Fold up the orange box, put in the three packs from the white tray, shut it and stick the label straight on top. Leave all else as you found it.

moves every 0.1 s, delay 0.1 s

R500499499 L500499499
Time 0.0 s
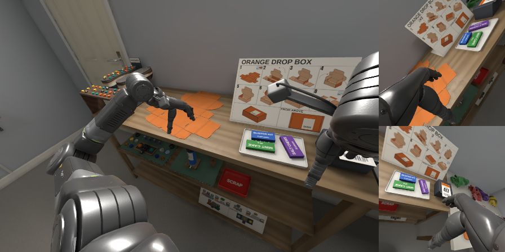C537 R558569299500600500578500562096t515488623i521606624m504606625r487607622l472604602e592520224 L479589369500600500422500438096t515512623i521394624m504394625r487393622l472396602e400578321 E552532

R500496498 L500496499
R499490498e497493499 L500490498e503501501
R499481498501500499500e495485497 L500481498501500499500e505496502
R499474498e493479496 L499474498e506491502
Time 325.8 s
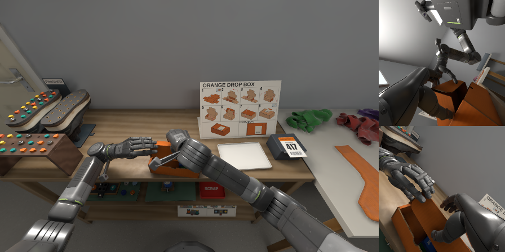C542 R483618344487595528463469588062t516508624i521585626m504585625r488586622l472587609e565617288 L460622341592532523461583539092t511504624i521397625m504397625r488396622l472397603e407620268 E500542

R501501501500500500500 Lt515513496
Rt499503500 Lt515512497
Lt514511497
R500502501498500500500 L502506499t511510497
R500507501495500498500 L502508499t512510497
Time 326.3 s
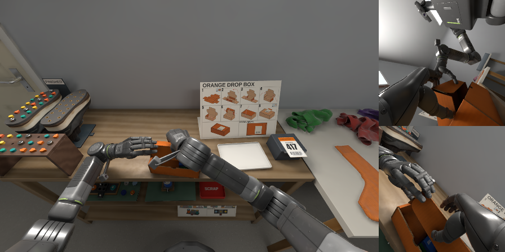C542 R483618344488595528463470588062t515508624i521585626m504585625r488586622l472587609e564617288 L460622342592532523461583539091t512503625i521397625m504397625r488396622l472397603e407620268 E500542

R499512501494499498500 Lt508510497
R499514499496499498500t500503501e501500501 Lt508510498
R500514497500500500500 Lt507510498
R501512495504500502500 Lt507510498
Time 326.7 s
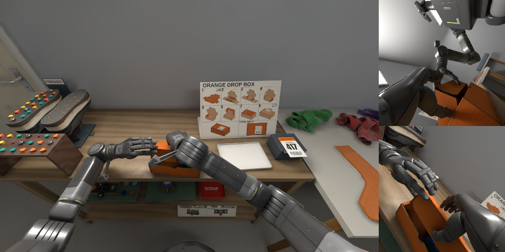C542 R482622344490597521461477589063t514507625i521585626m504585625r488586622l472587609e564616289 L460622342592532523461583539088t511500625i521397625m504397625r488396622l472397603e407620269 E500542

R501509495505500503500t501504500 Lt507510498
Lt507510498
L503504499t507509499
R500500501501500500500 Lt507507499
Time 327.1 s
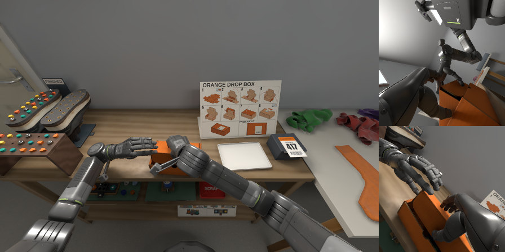C542 R482625342488596526462472588062t514509625i521586626m504585625r488586622l472587609e566618286 L460622341592533523461583539088t510500624i521397625m504397625r488396622l472397603e407620268 E500542

Rt502503500 Lt507505500
hold
R501500500 Lt508505500
Ri500498499 Lt509506499
Lt509507499
hold
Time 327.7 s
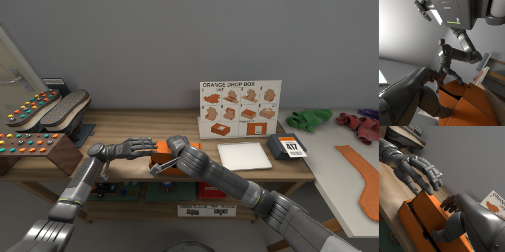C542 R482625342488596527462471588062t515508625i521586625m504585625r488586622l472587609e566619285 L460623341592533523461583538086t511498624i521397625m504397625r488396622l472397603e407620268 E500542

hold
R501503499501498501500t502503499
R503506497501496501500
R503507496501496501500i501498501
hold
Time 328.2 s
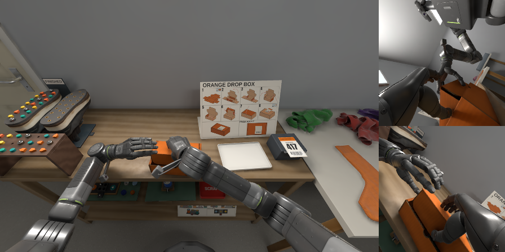C542 R483626342487595527460470586063t516508624i521587625m504585625r488586622l472587609e568619285 L460623341592533523461583539086t511498624i521397625m504397625r488396622l472397603e407620268 E500542

hold
Rt499504501i500495501
Rt498504501
Ri500495500
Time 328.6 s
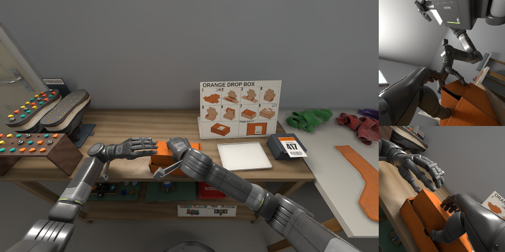C542 R483627341486595528459469586064t517508624i521587626m504586625r488586622l472587609e569619284 L460623341592533523461583539087t511498624i521397625m504397625r488396622l472397603e407620268 E500542

Rt498504500i500495500
Rt498504500i501494500
Rt497505500
Rt497501500i501498500m500504500r500504500l500504499
R502500499498500499500t497494500i500505500m500509500r500509500l500508497
R503499497496499498500t497489500i500509501m500511500r500511500l500509497
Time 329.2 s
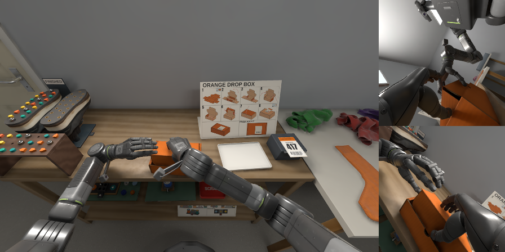C542 R483627341486595528459469586064t516507625i521587625m504587625r488587622l472589609e569619284 L460623341592533523461584539086t511498624i521397625m504397625r488396622l472397603e407620268 E500542

R503499496495499497500t497489499i500510500l500507498 Lt508508499
R502499497495499497500t500494500i500508500
R502499497495500498500t502498500i500505499
R502499496495500498500t502500500
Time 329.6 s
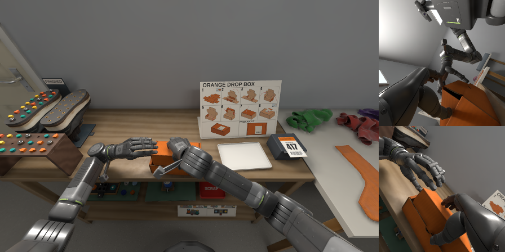C542 R483627340489597522458475587086t513496624i521598626m504597625r488598622l472597606e568618285 L460623341592532523461584539086t512498624i521397625m504397625r488396622l472397603e407620268 E500542

R502500495495500498500
R502501496496500497500i500498500
R502502497496500498500i501496500
R502503498497500498500i501495501
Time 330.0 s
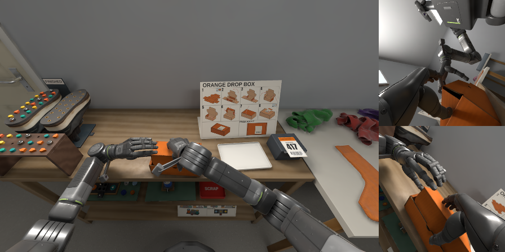C542 R484627338491598517457481588089t515496624i521602625m504599625r488598622l472597606e567618286 L460623341592532523461584539086t513497624i521397625m504397625r488396622l472397603e407620268 E500542

R501502498497500499500i500495501m500498500
R501502498497500499500i500495501
R501502499i500494501
Rm500498501
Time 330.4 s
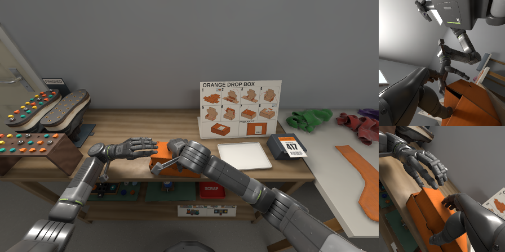C542 R484627338493599513457485589088t515496624i521600625m504598625r488598622l472597606e566617287 L460623341592532523461584538085t514497624i521397625m504397625r488396622l472397603e407620268 E500542

Ri500494501
Lt505509499
Ri500495501
hold
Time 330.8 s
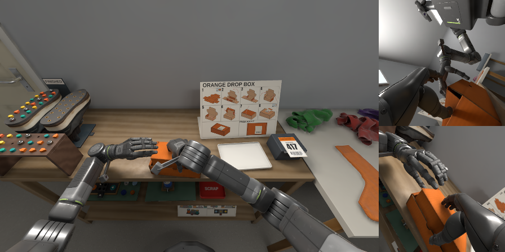C542 R484628338493599512457486589086t515496624i521598625m504597626r488598622l472597606e566617287 L460623341592532523461584538085t514497624i521397625m504397625r488396622l472397603e407620268 E500542

hold
Ri500495502
hold
R501501499 L502501499
R501503498500501500500i499495501m500501500 L501496499e496498499
R501506497500502499500i499495500 L500490500
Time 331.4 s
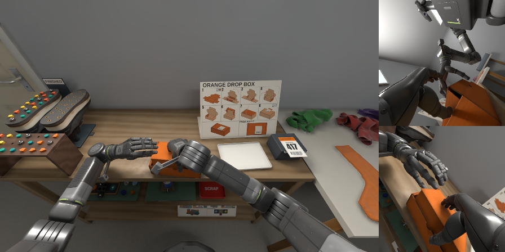C542 R484628337493599512457486589086t515496624i521597626m504596626r488598622l472597606e566617287 L461623341592532523461584538085t514497624i521397625m504397625r488396622l472397603e407620268 E500542

R501507497 L497485500
R501508498 L494483500t501505500
R501508499499500500500i500498500 L490483500t497504501
R501509498i500499500 L489485501t497504501
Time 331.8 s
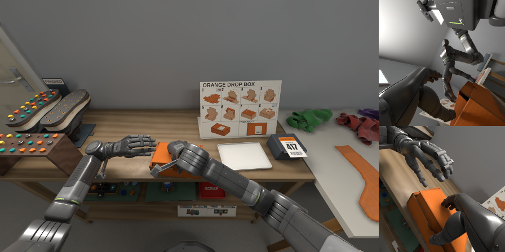C542 R484630337494599513458486590085t515496624i520595626m504597626r488598622l472597606e566618286 L459618341592533522461584538094t518506623i521397625m504397625r488396622l472397603e405619268 E500542

R501508499 L490489501
R501508499i500501500 L493493501t499501500
R501507500i501502500 L497496500
R501506500i501503500
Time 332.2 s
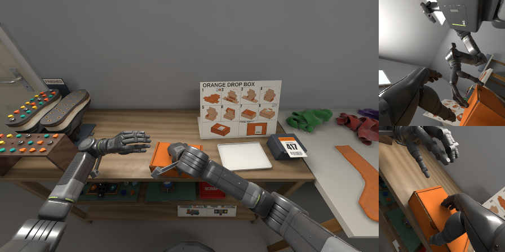C542 R484633336494599512458486590085t515496624i520594626m504598625r488598622l472597606e566619285 L455614342592533522461584538096t516510624i521397625m504397625r488396622l472397603e403617268 E500542

R501504500i500502500m500499500
R502505500
hold
L501500500
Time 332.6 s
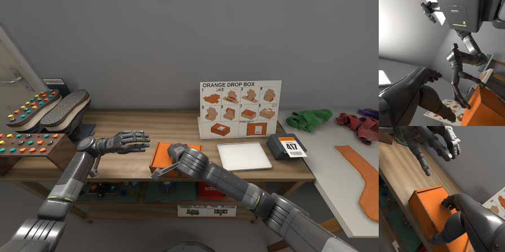C542 R484633337494599513458485590086t515496624i521597626m504598625r488598622l472597606e567620284 L455614342592533522461584538096t515510624i521397625m504397625r488396622l472397603e402617268 E500542

hold
hold
R503504504499499500500
R504504509499497500500
R505504512498496500500
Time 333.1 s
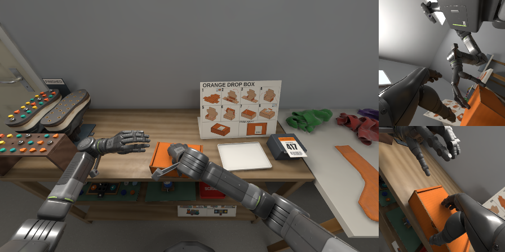C542 R484634337493599514458485589086t515496624i521597626m504597624r488598622l472597606e567620284 L455614342592533522461584538096t515510624i521397625m504397625r488396622l472397603e402617268 E500542

R505503512498495499500
R505504512498495499500m500499502
R504503512499496499500
R504501508498498500500
